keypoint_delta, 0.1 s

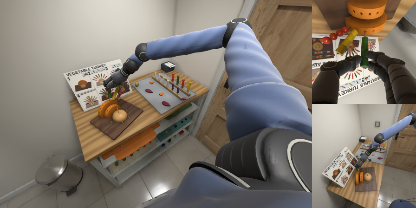R -318 466 655, -71 68 16, -52 -37 -77, 9, tips 0 -17 175, 15 14 177, -15 16 178. Base. Camera 664, 0 69 72, 100 0 0

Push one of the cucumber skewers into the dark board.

R500505498494495493504502507t500521490i500486494m500481492 B500500500
